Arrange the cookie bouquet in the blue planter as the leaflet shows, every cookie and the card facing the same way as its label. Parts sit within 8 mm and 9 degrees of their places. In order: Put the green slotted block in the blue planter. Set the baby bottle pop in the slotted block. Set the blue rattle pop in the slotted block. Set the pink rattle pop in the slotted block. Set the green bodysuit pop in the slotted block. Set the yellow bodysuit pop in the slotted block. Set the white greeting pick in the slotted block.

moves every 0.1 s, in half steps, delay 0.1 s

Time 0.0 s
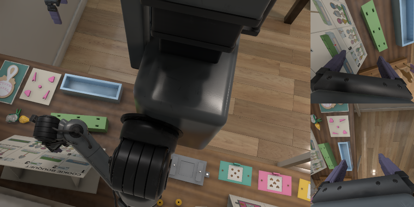C569 R410716429493600494507506600094e480625459 L424746309499599511566493575094e490717253

hold
B499498501
B496492505
B491483510
B486474515
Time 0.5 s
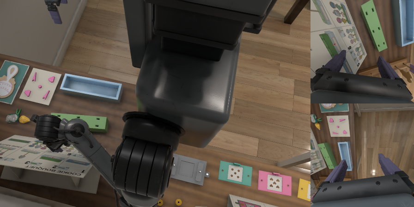C569 R411716430493600494505506600094e480625461 L426746310499599510565493576094e494717256

B482467519
B479460523
B477454526
B474449529
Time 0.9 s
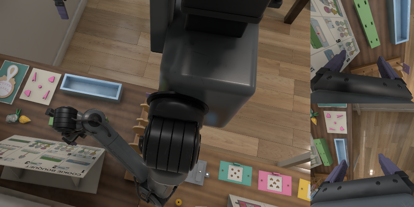C569 R417716437494600494498506600094e483625473 L440746319498599511560493580094e511717269

B472445531
B470442533
B470440535
B470439535
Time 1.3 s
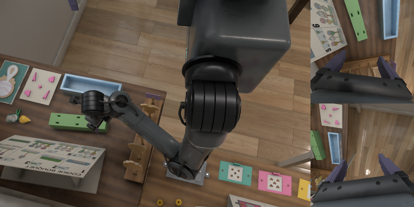C569 R424716448495600493488506599094e487625490 L459746333497599510551492586094e535717290

B470440534
B470442533
B472445532
B474449530
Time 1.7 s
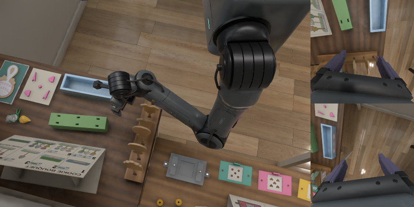C569 R430716458495600493479506598094e488625504 L476746347496599510543492590094e552717308

B476454526
B479460522
B483467519
B487475515
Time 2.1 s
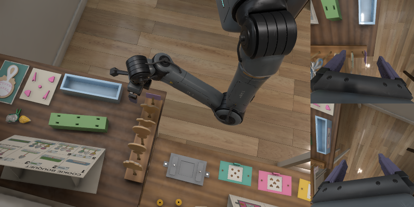C569 R434716469496600492471506596094e489625521 L489746362495599510535492593094e571717333

B491483510
B495491505
B498498504
B499502508
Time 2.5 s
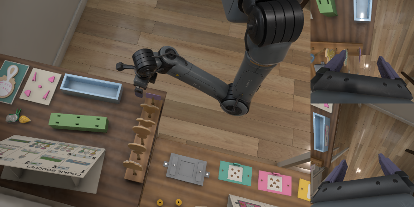C569 R435716471496600492469506595094e488625524 L492746365495599510533493594094e575717338

B498502517
B496502526
B494503535
B493505543
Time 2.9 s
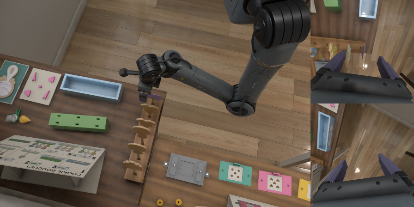C569 R433716459497600492462506592094e482625517 L498746358495599509526493596094e582717337

B492505551
B491505557
B490506563
B489507568
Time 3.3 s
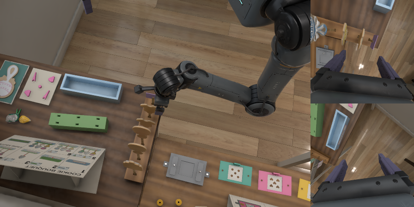C569 R432716432498600491447506584094e470625497 L513746344493599508509492599094e600717337

B488507573
B488507577
B488508578
B487508580
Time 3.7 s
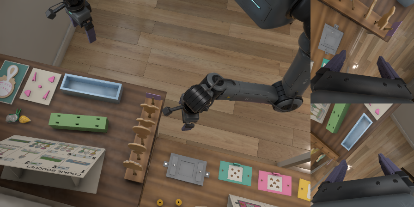C569 R438716396500600491429506570094e460625468 L537746329491599506486492599094e623717343

B487508580
B487507579
B488507577
B488507575
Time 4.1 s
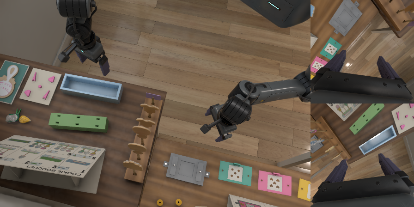C569 R453716361502600492414506550094e457625436 L566746320490599504463492592094e646717354

B489507571
B489507566
B490506561
B491505555
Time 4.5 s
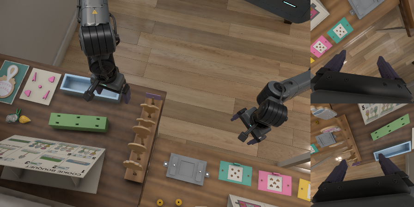C569 R472716335504600492405506532094e461625410 L591746318489599502444492583094e662717368

B493505547
B494504539
B495503531
B497502522
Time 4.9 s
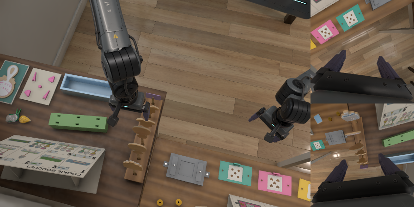C569 R486716321505600493402506519094e465625394 L607746319489599501434493575094e670717378

B498501513
hold
hold
hold
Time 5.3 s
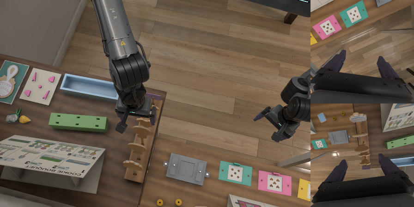C569 R489716319505600493402506517094e466625391 L609746320489599500433493574094e672717380

hold
hold
R465516497500500500492
R432532492
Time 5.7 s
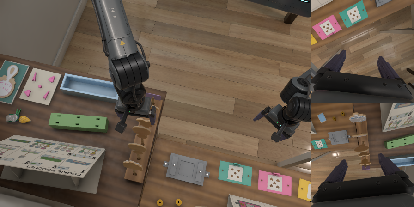C569 R486717319505600493402506517094e466625391 L609746320489599500433493574094e672717380

R412536485
R409530475
R407526471
R407526471
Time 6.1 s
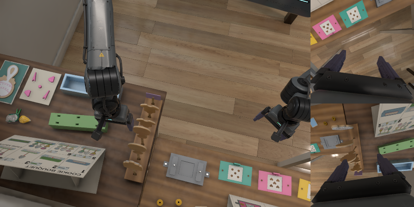C569 R466724314506600493402507517086e468629388 L609746320489599500433493574094e672717380

R412530475498504496500
R421534476494510488500
R433536483487524473500
R444538489481538461500
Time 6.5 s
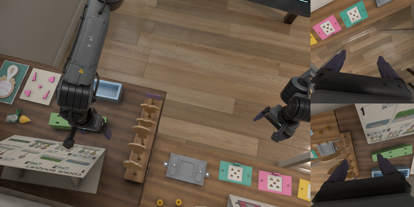C569 R449732309516598488405519525086e473638379 L609746320489599500433493574094e672717380

R444546499479550465500
R441556509479556475500
R442568525478560489500e450552595
R445570531479564502500e432540636
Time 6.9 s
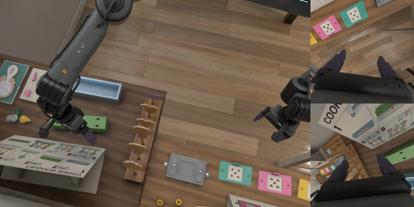C569 R437744311525590464427542554086e471652386 L609746319489599500433493574094e672717380

R445558534481564516500e445534643
R452552534485562524500
R458548536488562531500
R463548540490560535500
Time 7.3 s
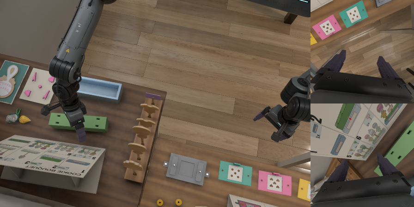C569 R427757319490586451452539579086e463659411 L609746320489599500433493574094e672717380

R469544542494558538500
R471542543503556540500
R474540543509554542500
R476538542517550545500
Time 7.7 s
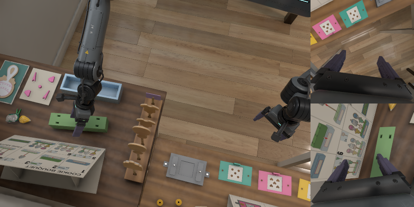C569 R420768329448578465479528594086e465666414 L609746320489599500433493574094e672717380

R479536542525546543500
R483532537529542541500
R490524527526532532500
R498514516521520523500
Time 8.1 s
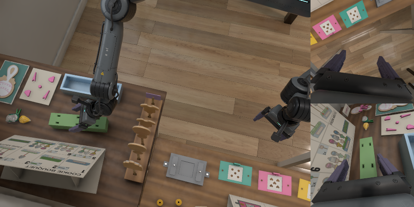C569 R416776337422563498502506600086e477678399 L609746320490599500433493574094e672717380

R498504509512510514500
R500500503505504506500
R499500502503502502500
R501500498
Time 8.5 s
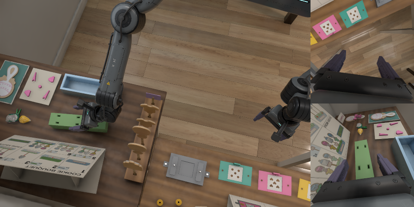C569 R415776339418557506507500600086e481682394 L609746320489599500433493574094e672717380

hold
hold
hold
hold
R500516500498502496500
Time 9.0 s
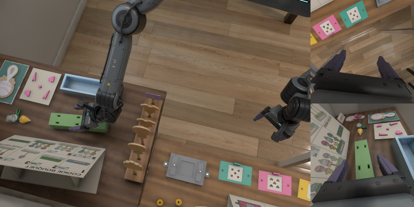C569 R416776338418557506507500600086e482682394 L609746320489599500433493574094e672717380

R500532500499502492500
R502534501500500490500
R503528500498500489500
R500516500499500492500
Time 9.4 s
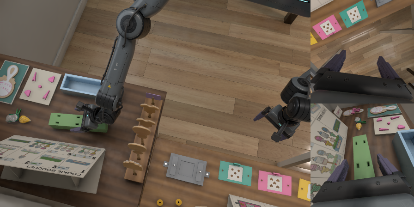C569 R416783338423563506508500600086e486684391 L609746320489599500433493574094e672717380

hold
hold
R500500500500500500464
hold
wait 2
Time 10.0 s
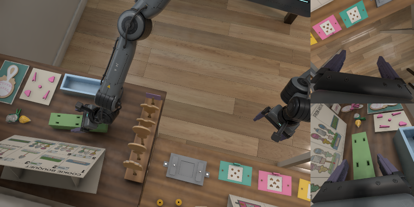C569 R416784338424564506508500600086e486685390 L609746320489599500433493574094e672717380

hold
hold
hold
hold
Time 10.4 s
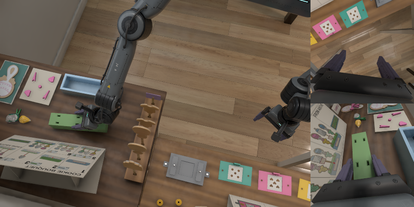C569 R416784338424564506508500600056e486685390 L609746320489599500433493574094e672717380

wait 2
R500472500500500500490
R501444506
R502438531500504500500
R514448562500508500500
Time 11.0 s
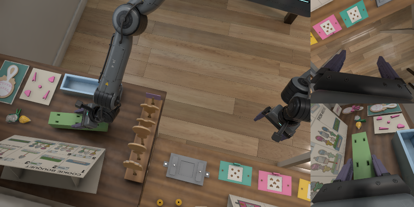C569 R416776340424565506508500600055e477679399 L609746320489599500433493574094e672717380

R523456584500508500500
R523458594502508501500e460472582
R521466597502508501500e469474576
R522476598500508500500
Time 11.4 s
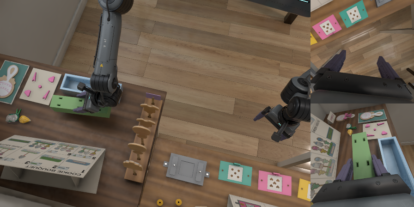C569 R421767358425565511514500599055e468673417 L609746320489599500433492574094e672717380

R522490598500508500500
R521500590500508503500
R514504562
R508506533500502500500
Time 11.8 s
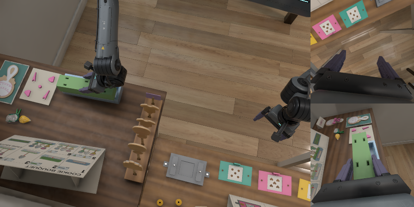C569 R426766378425564514519500598055e465670429 L609746320489599500433492574094e672717380

R503504512
hold
hold
hold
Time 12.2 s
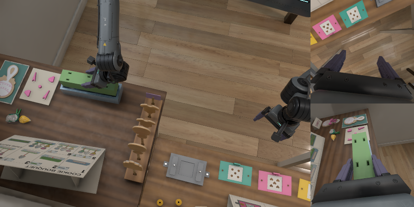C569 R427767381425565515519500598055e465670430 L609746320489599500433493574094e672717380

hold
hold
R497506500
R497514500
R497516500
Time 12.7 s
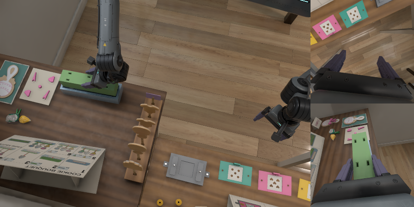C569 R427769381425564515520500598055e466671429 L609746320489599500433493574094e672717380

R500514500
R500516500
R500522500
R500532500
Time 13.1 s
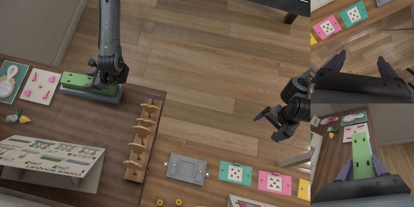C569 R427773381425565515520500598055e466672428 L609746320489599500433493574094e672717380

R500538500
R501534498
R501522498
R500510500
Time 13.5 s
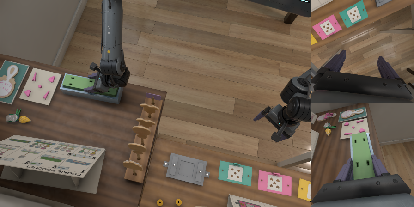C569 R427780381425565515520500598055e468676425 L609746320489599500433493574094e672717380

hold
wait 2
R500500500
R500498500
hold
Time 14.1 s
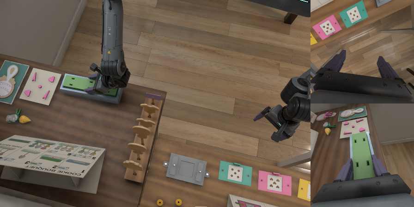C569 R427781381425564515520500598055e468676425 L609746320489599500433493574094e672717380

hold
hold
R498500499500500500517
hold
R500500500
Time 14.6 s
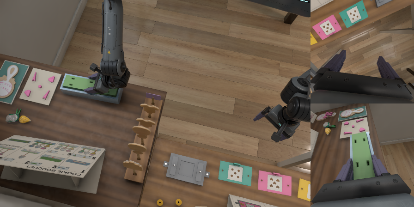C569 R427781381425564515520500598061e468676425 L609746320489599500433493574094e672717380

hold
hold
hold
R500470500
R501440496500498500500
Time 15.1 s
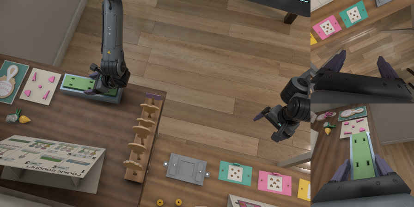C569 R427780381425565515519500598072e468675426 L609746320489599500433493574094e672717380

R506430475500486500497
R518434449500472500500
R528436431502464501500
R536436424500460500500
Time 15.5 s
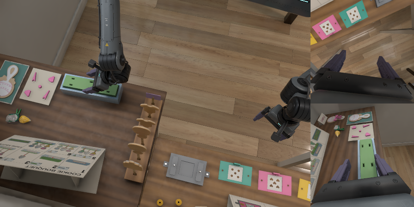C569 R430765373424565504505500600072e463666430 L609746320489599500433493574094e672717380

R538438421500460500500
R541440421500460500500
R545442419500458500500
R546442420499458502500
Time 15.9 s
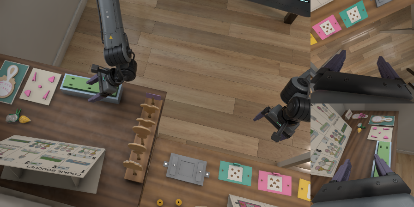C569 R439751356426565481474499597069e460657430 L609746320489599500433493574094e672717380

R549444419497458500500
R552448419497460500500
R553450417499460502500
R556452417499458502500
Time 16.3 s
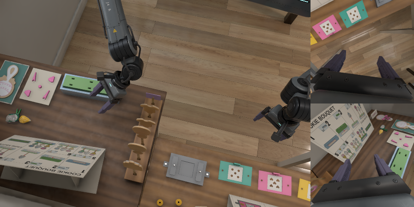C569 R450740338435564458446500584069e459652429 L609746320489599500433493574094e672717380

R558454418499458502500
R560458418499458502500
R562464416497458500500e501492468
R564470416496460502500
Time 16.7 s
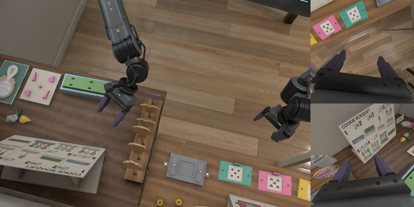C569 R463730320451563439422500563069e459651424 L609746320489599500433493574094e672717380

R567478415496460502500
R570490418497460500500
R568504424497460500500
R561516433497464500500
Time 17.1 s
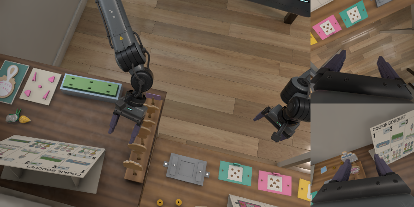C569 R478726301471560426407500536069e461653414 L609746320489599500433493574094e672717380

R539522457498478499500
R518518479498492499500
R506510492
hold
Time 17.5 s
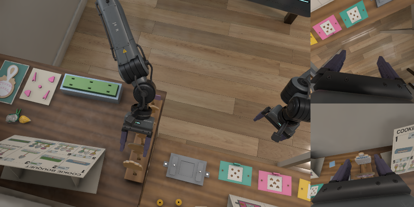C569 R485730293482560422403500523069e462655409 L609746320489599500433493574094e672717380

hold
hold
hold
R493518480
R488532459
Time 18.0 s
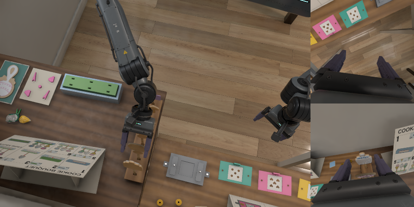C569 R485730292482559422403500523069e463656407 L609746320489599500433493574094e672717380

R490532456
R492526467
R496516482
hold
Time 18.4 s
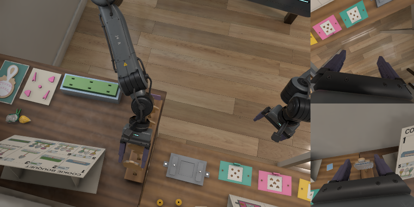C569 R483737284482560422403500523069e466660401 L609746320489599500433493574094e672717380

hold
R499500502500500500472
hold
R498500499
hold
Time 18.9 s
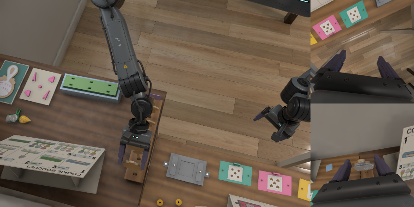C569 R483737284482559422403500523069e466660401 L609746320489599500433493574094e672717380

hold
hold
hold
hold
R500504503502500501491
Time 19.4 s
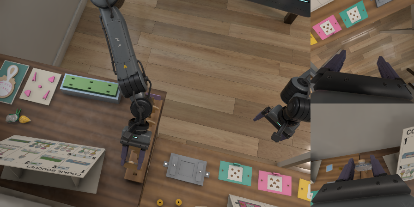C569 R483737283482559421403500523048e466660401 L609746320489599500433493574094e672717380

hold
hold
R498502499503500500500
R499496494506500499500
